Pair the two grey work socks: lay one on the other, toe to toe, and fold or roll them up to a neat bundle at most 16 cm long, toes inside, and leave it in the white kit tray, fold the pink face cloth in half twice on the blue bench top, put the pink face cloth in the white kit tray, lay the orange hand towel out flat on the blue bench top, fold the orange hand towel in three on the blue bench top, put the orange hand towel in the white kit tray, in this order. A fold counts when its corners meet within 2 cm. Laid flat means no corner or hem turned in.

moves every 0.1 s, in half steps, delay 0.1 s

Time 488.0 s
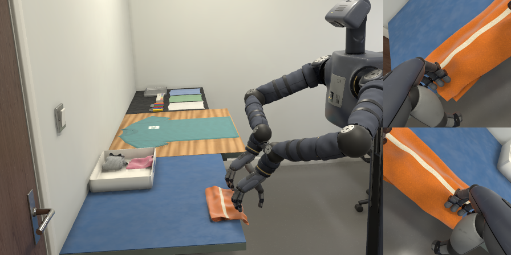C515 R541676677502600498401502485062t515509625i521585625m504586625r487586622l472586610e566609762 L542676630501600502600499495053t515489624i521420625m504420625r488420621l473418609e612602566

R520484502498502536500t500506500i500497500m500498500r500495500l500497500 L519482499500500535500t500497500i500503500m500504500l500503500
R520496502497502537500t500499500i500499500r500499500l500501500 L519492499502500536500m500505500
R520502502495502536500t500505500i500495500m500497500l500501500e508522491 L519496499502500536500i500501500m500500501
R520502502495502536500t500499500i500499500m500498500 L519496499501500538500t501492500i500504500m500501500
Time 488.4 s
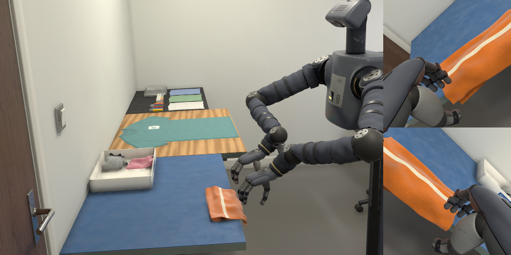C515 R545674678474597495404474487057t515511625i521582625m504584625r487582622l472585609e567613761 L545673630474597503597526495048t515486624i521423625m504423625r488423621l473421609e622606562

R520504502496500535500t500505500i500498500m500499500 L519496499501500538500t500499500i500501500m500501500
R522504501498500536500t500499500i500501500 L519498499501498538500t500494499i500504499m500504499
R522504501497502537500i500501500e511528477 L519498499501498538500t500501500i500499500m500501500
R520504502495502536500 L517500498502500536500
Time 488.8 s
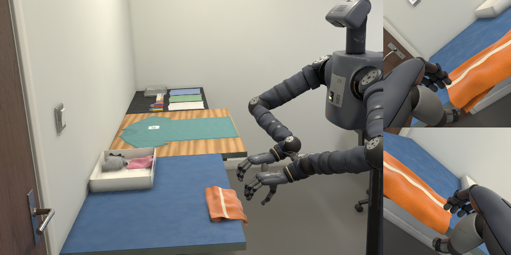C515 R548674678449586493415448489055t515513625i521581625m504583625r487583622l472585609e570620757 L549671630448585503585552496041t515481624i521426625m504424625r488423621l473421609e631613562

R515506502495500536500e521538484 L514502499502500536500e519524507
R513510501497500537500e536554493 L514504499501500538500
R510516503497502537500e545562498 L512504500501500538500
R507520504495502536500e549560499 L507508500501500538500
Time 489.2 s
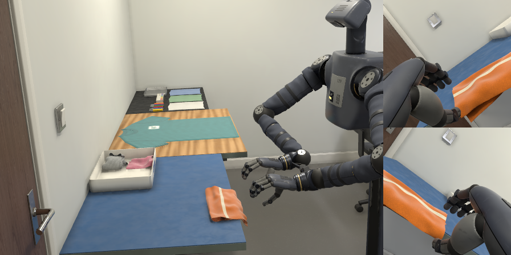C515 R550675679427568491433426491056t515512625i521582625m504583625r487583622l472585609e577630755 L551671630427568504568574497044t515482624i521424625m504424625r488423621l473421609e635618563

R503522502495502536500e552556498 L505510499501500538500
R502524501497502537500e554554495 L504512500502500536500
R501528503497502537500e556552491 L503514499502498536500
R499528502496502535500e554546483 L501512498502498536500
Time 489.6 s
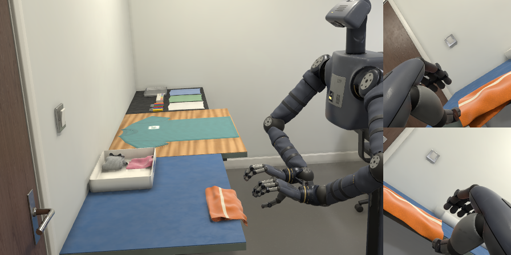C515 R550680679411544490456410495056t515512625i521582625m504583625r487583622l472585609e589642754 L551672630411544504544590498044t515482624i521424625m504424625r488423621l473421609e635626569

R499528502496502535500e550538474 L501512498500500535500
R499524502497502533500e546532469 L503512499500500532500
R499520502497500526500e541526473 L502510501501500526500
R499514502497500517500e530520480 L500506500501500519500
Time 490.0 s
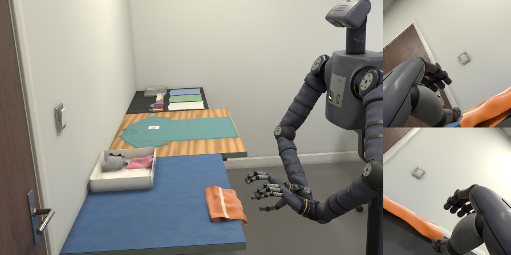C515 R550684679403522491478402498056t515512625i521582625m504583625r487583622l472585609e599649748 L551674629403522505522598499044t515482624i521424625m504424625r488423621l473421609e633634576

R500506500499500509500e515510490 L500502500
hold
R500500500
hold
hold
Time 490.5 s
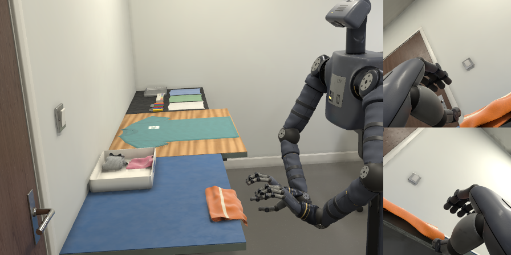C515 R550685679402518490482402498056t515512625i521582625m504583625r487583622l472585609e601651747 L551674629402518505518598499044t515482624i521424625m504424625r488423621l473421609e632635577

R494500499 L492518502502500501500
R488502497e505504496 L483536502
R481504496e509504493 L477544503
R480504495e508504491 L476544505
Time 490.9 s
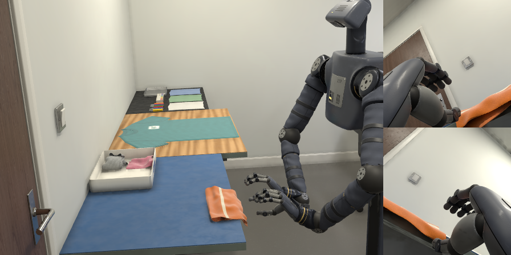C515 R547686679402518491482402498056t515512625i521582625m504583625r487583622l472585609e602651746 L548680630402517505517599500044t515482624i521424625m504424625r488423621l473421609e630639582

R475502495e500500488 L475532504
R470500496e493500489 L471516502
R467500497500502500500e489496487 L469506501
R470500496 L472502500
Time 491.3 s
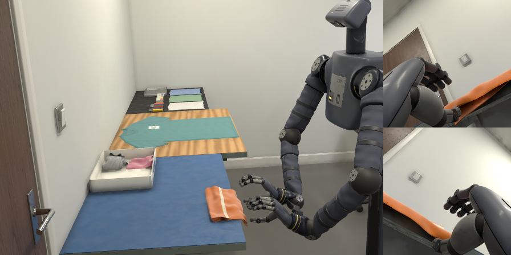C515 R541686678402518491482402498056t515512625i521582625m504583625r487583622l472585609e601651743 L542685630402517505517598500044t515482624i521424625m504424625r488423621l473421609e626642588

R474500497 L474500501
R475500499 L477500500
R477500500 L478500501
R479500500 L478500501
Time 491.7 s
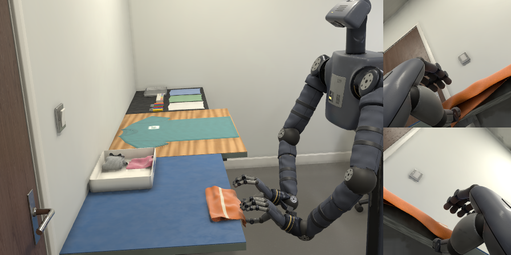C515 R535686678402518491482402498056t515512625i521582625m504583625r487583622l472585609e599650741 L537685630402518505518598500044t515482624i521424625m504424625r488423621l473421609e624642590

R487500499
hold
hold
hold
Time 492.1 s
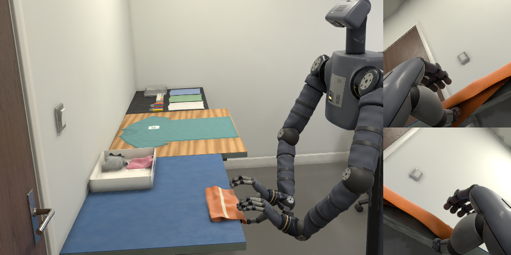C515 R533686677402518491482402498056t515512625i521582625m504583625r487583622l472585609e599650741 L535685630402518505518598500044t515482624i521424625m504424625r488423621l473421609e623642591

L500500500
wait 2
R500498488499492502500
R501498475499484502500
R501496470500480500500
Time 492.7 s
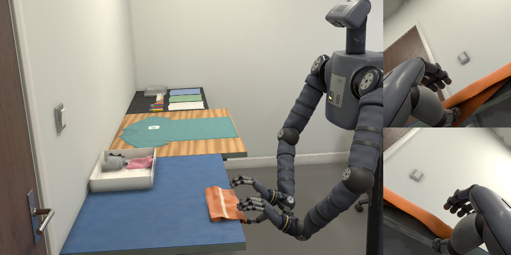C515 R533686676402517487483401498056t515512625i521582625m504583625r487583622l472585609e598649740 L535685630402518505518598500044t515482624i521424625m504424625r488423621l473421609e623642591

R499494474500482500500
R499484486500488500500
R502476497500496500500
R502478513500506500500
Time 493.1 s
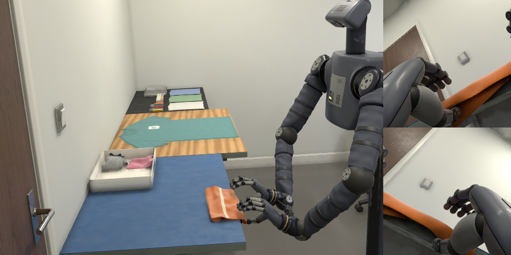C515 R534683671404517477483402496056t515512625i521582625m504583625r487583622l472585609e596648743 L535685630402518505518598500044t515482624i521424625m504424625r488423621l473421609e623642591

R502484524500512500500
R503492530500516500500
R502494529499516502500
R502496517
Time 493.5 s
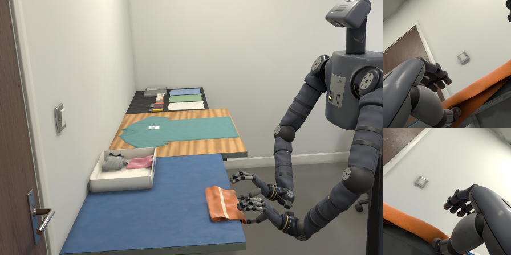C515 R534680676403518486483402498056t515512625i521582625m504583625r487583622l472585609e596648746 L535685630402518505518598500044t515482624i521424625m504424625r488423621l473421609e623642591

R501500505500504500500
hold
R500500500
Rt500504500i500496500m500496500r500496500l500497500 Lt500496500i500504500m500504500r500504500l500504500
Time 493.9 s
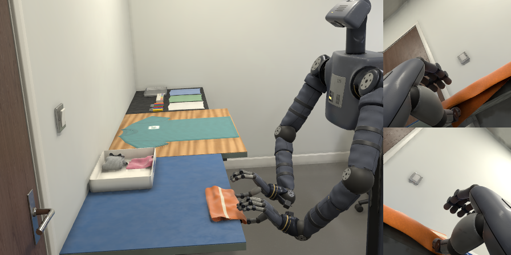C515 R534680678402517489483402498056t515512625i521582625m504583625r487583622l472585609e597648746 L535685630402518505518598500044t515482624i521424625m504424625r488423621l473421609e623642591

R500502500i500495500m500495500r500495500l500496500 Lt500495500i500505500m500505500r500505500l500505500
R500504500t500505500i500495500r500495500 Li500505500m500505500l500505500
R502504501t500504500i500495500m500495500r500495500l500496500 Lt500496500i500505500m500505500r500505500l500505500
R503504499t500504500i500495500m500495500r500495500l500496500 L503500499t500496500i500505500m500505500r500504500l500505500
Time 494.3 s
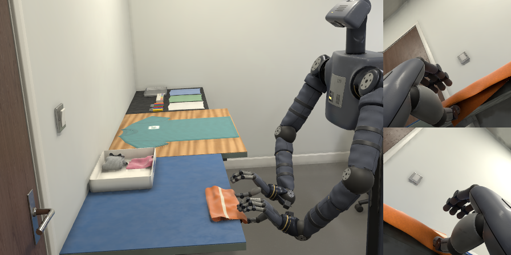C515 R534681678402517489483401498047t515516625i521577625m504578625r487578622l472581610e597648746 L535685630402518505518598500034t515478624i521429625m504429625r488428621l473426609e623642591

R503504499t500504500i500495500m500495500r500494500 Lt500496500i500505500m500505500r500504500l500505500
R500504500t500504500i500495500m500495500r500494500l500496500 Lt500496500i500505500m500505500r500504500l500505500
R500504500t500505500i500495500m500495500r500494500l500496500 L502498501499498502500t500496500i500505500m500505500r500504500l500505500
R502504501t500505500i500495500m500495500r500494500l500496500 Lt500496500i500505500m500505500r500504500l500505500
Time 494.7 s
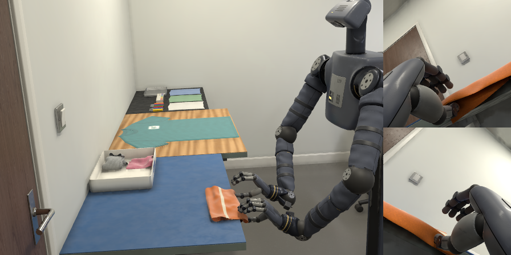C515 R534682678402517489483401498036t515520625i521571625m504572625r487571622l472576610e597649745 L535685630402517505517598500024t515474624i521435625m504435625r488433621l472433609e623642591

R502504501t500505500i500495500m500495500r500494500l500496500 L502500501500500500500t500495500i500505500m500505500r500504500l500505500
R502504501t500505500i500495500m500495500r500494500l500495500 L503500499t499495500i500505500m500505500r500504500l500505500
R500504500t500506500i500495500m500495500r500494500l500495500 Lt499495500i500505500m500505500r500504500l500505500
R500504500t500506500i500495500m499495500r500494500l500495500 Lt500495500i500505500m500505500r500504500l500505500
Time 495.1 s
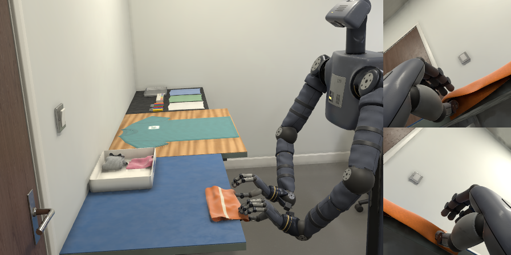C515 R535682678402517489483401498026t515525625i521565625m505566625r487564622l472571610e598649745 L536685630402517504517599499014t515469624i521440625m504440625r488438621l472438609e623642590

R502504501t500506500i500495500m499495500r500494500l500494500 L502500501t500495500i500505500m500505500r500504500l500505500
R502504501t500506500i500495500m500495500r500494500l500494500 Lt500495500i500506500m500505500r500504500l500505500
R502504501t500506500i500495500m500495500r500494500l501494500 Lt500495500i500506500m500505500r500505500l500505500
R503504499t500506500i500495500m500495500r500494500l501494500 L503498499t500495500i500506499m500506500r500505500l500506500
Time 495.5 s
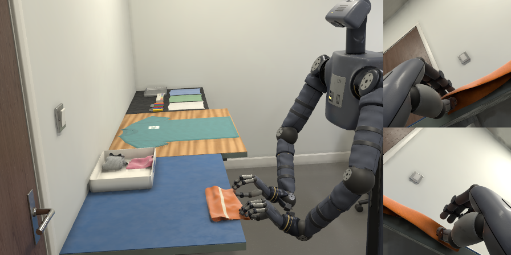C515 R535683678402517489483401498011t515533625i521559625m504560625r487556622l472563610e598649744 L536685630402517504517599499002t515464625i521446626m504447626r488443621l472445609e624642590

R501504498t500506500i500495500m500495500r500494499l500494500 Lt500493499i500507498m500506499r500505500l501505500
R500504500t500506500i500494500m500495500r500494499l500494500 L500500500t500493499i500504499m500502499r500506500
R502504501t500506500i500494500m500494500l500494500 Lt501487496i499508497m500504497r500506500
R502504501t500507500i500494499m500494500l500494500 Lt501481494i498511496m501506497l500501500
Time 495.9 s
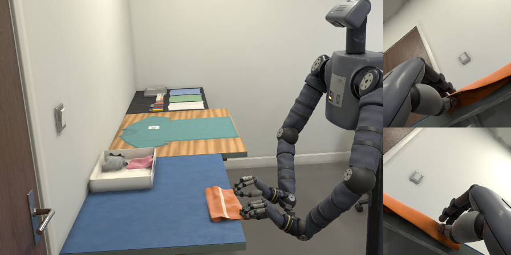C515 R535684678402517489483401498000t515540625i521553626m504554626r487549621l472556610e599650743 L536685630402517504517599499001t515464626i522448626m504448627r488449622l473450609e624642590

Rt500507499i500494498m500494499l500494499 Lt502477491i498514494m501508496
Rt500505498m500499499 Li498514495
Rt501513496i499491497m500496499
Rt502519493i498488495m501495498
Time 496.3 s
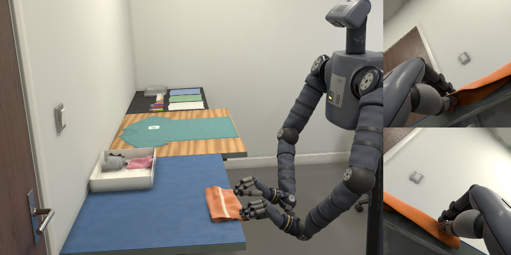C515 R535685678402517489483401498000t515542626i522551626m504549625r487547621l472550609e599650743 L536685630402517504517599499000t515462625i521448626m504449626r488452622l472451609e624642590

Rt502522492i498487495m501494498
R500500500m501495497
hold
hold
hold
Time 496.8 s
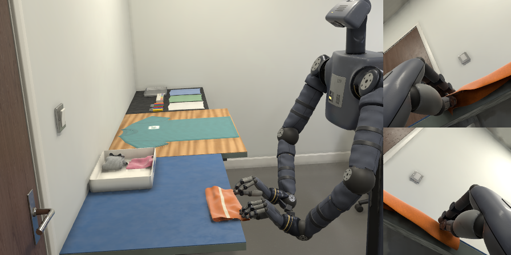C515 R535685678402517489483401498000t514544625i521551626m504548625r487547621l472549609e599650743 L536685630402517504517599499000t515463625i521448626m504449626r488452622l472451609e624642590

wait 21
R510500499t503519493 L503490499499500497500
R522500499502500501500t502508497i500497499m500504500r499508502l498507502 L505478499500500493500
R526500499t501487500i501514501m500517501r499517502l497518503 L506472497501500491500
R524500498t501477500i501526500m500527500r499526501l500529501 L506472497499500490500
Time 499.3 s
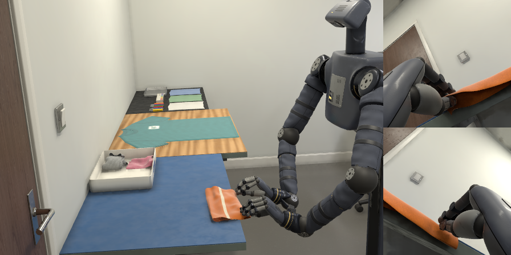C515 R539685678402517489483401498000t514543625i521553626m504553625r486554623l470556611e600650744 L537681630402522504522598499000t515463625i521448626m504449626r488453622l472451609e625639585

R518500497t501472500i501524500m500525500r500524499 L505474499498500492500
R514500496t500479499i499515498r501515499l502512498 L505474499500500493500
R512500495500498500500t500489499i499508499m500507500r501508499l502507498 L504474498501500491500
R513500494l501504499 L504474498501500491500
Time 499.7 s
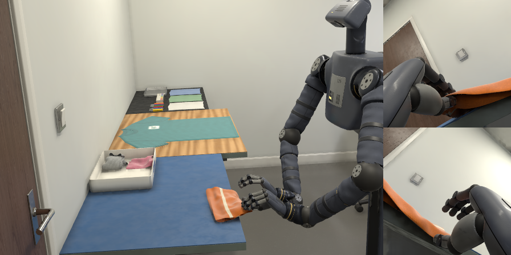C515 R542685677402517489483401497046t515516624i521576625m504578626r487578622l472579610e601651744 L538676629404528504528596499000t515463625i521448626m504449626r488453622l472451609e628634579

R511500493500498500500i500503500e497498498 L505474499501502491500
R510498494e496498500 L505476499500502493500
Re497498501 L503484499499500495500
R503500499
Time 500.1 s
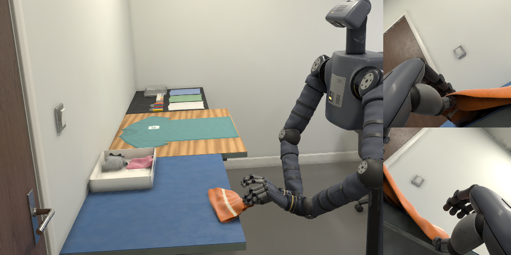C515 R545685675402517488483401497050t515514624i521579625m504579626r487579622l472582609e601651744 L539671629406534504534594498000t515463625i520448626m504449626r488453622l472451609e629631574

hold
hold
hold
R499510495499494497500
R495520488499490497500
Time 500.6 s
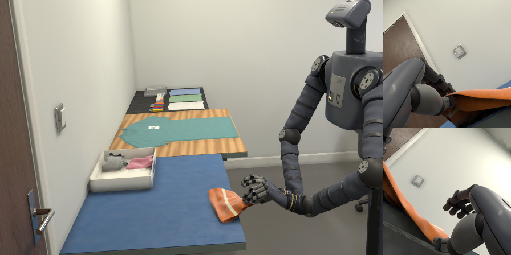C515 R545685675402517487483401497050t515514624i521579625m504579626r487579622l472582609e601651744 L539671629406534504534594498000t515463625i520448626m504449626r488453622l472451609e629631574

R487516486
R481508489500496500500
R475504495
R474500497
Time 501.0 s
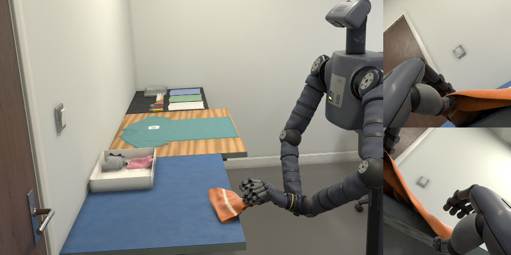C515 R541688672403518482483402497050t515514624i521579625m504579626r487579622l472582609e601651740 L539671629406534504534594498000t515463625i520448626m504449626r488453622l472451609e629631574

R473498495
R474500497
R484500500
hold
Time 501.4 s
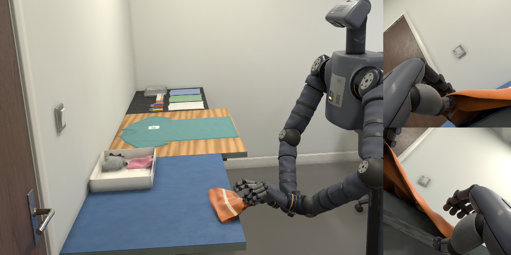C515 R536688672403518482483402497050t515514624i521579625m504579626r487579622l472582609e600650738 L539671629406534504534594498000t515463625i520448626m504449626r488453622l472451609e629631574

hold
hold
R504492500
R507482500
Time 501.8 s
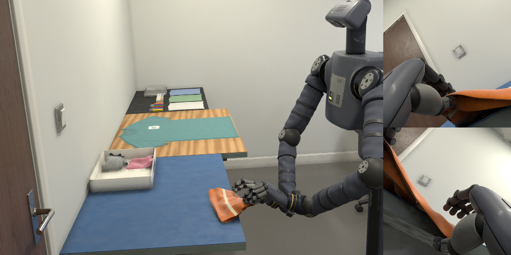C515 R536687672403518482482402497050t515514624i521579625m504579626r487579622l472582609e599650739 L539671629406534504534594498000t515463625i520448626m504449626r488453622l472451609e629631574

R506478501
R506478501499500502500
R507478500
R506480501
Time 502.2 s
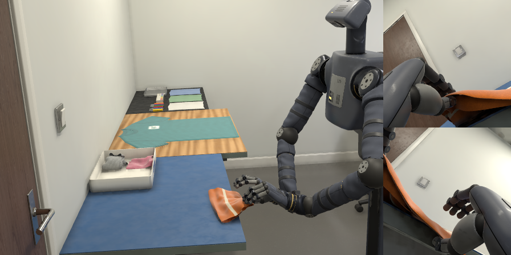C515 R537683672403518482483402497050t515514624i521579625m504579626r487579622l472582609e598649743 L539671629406534504534594498000t515463625i520448626m504449626r488453622l472451609e629631574

hold
R500496500
hold
hold
R502502501t500503500i500498500m500498500r500498500l500499500 L501506498501500503500
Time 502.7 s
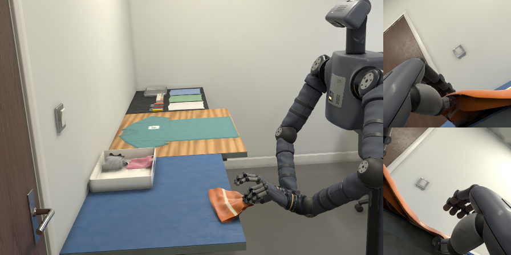C515 R538681672403517482483402497050t515514624i521579625m504579626r487579622l472582609e597649744 L539671629406534504534594498000t515463625i520448626m504449626r488453622l472451609e629631574

R503504499t500506500i500495500m500494500r500495500l500495500 L502512497500500504500
R501506498 L503514499500500504500
R500506500500502500500t500505500i500495500m500494500r500495500l500495500 L503516499501500505500
R502504501t500504500i500495500m500494500r500495500l500495500 L502516497501500505500
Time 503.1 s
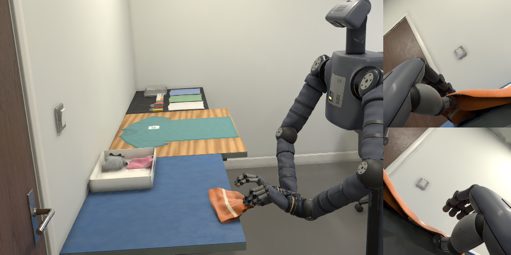C515 R538682672403517482483401497040t515519624i521575625m504574626r487575622l472578609e598649743 L540674629405531504531595499000t515463625i520448626m504449626r488453622l472451609e629633576

R503504499t500504500i500495500m500494500r500495500l500495500 L502516497500500504500
Rt500504500i500495500m500494500r500495500l500495500 L503516499500500504500
R500504500t500504500i500495500m500494500r500495500l500495500 L503516499500500504500
R502506501t500504500i500495500m500494500r500495500l500495500 L502514497500500504500
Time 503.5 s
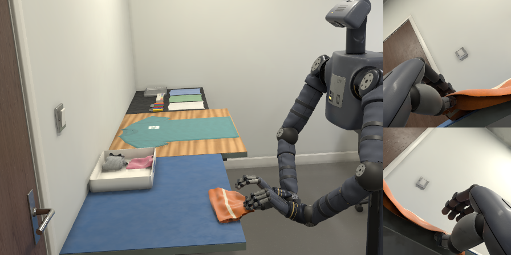C515 R538683672403517483483402497029t515524624i521569625m504566626r487569622l472572609e598649742 L540677628404527504527596499000t515463625i520448626m504449626r488453622l472451609e629635579

Rt500504500i500495500m500494500r500495500l500495500 L502514497501500505500
R503504499t500504500i500495500m500494500r500495500l500495500 L503516499501500505500e491508516
R500506500500502500500t500505500i500495500m500494500r500495500l500495500 L501516498500500504500
R500506500t500505500i500495500m500494499r500495500l500495500 L500514496500500504500
